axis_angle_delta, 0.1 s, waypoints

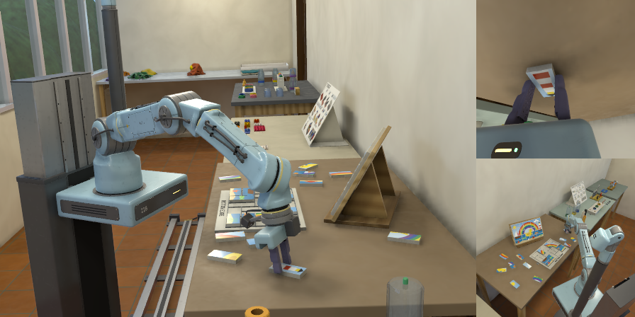R 735 -289 20, 17 -1 -98, 7 100 0, 34. Base. Camera 1148 -1311 532, -44 86 -25, 90 44 -4

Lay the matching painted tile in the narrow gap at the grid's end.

position: 0.0 0.1 1.1; rotation: 0.82 0.43 -0.37 0.1; gripper: 2.4
base: 0.0 0.0 0.0
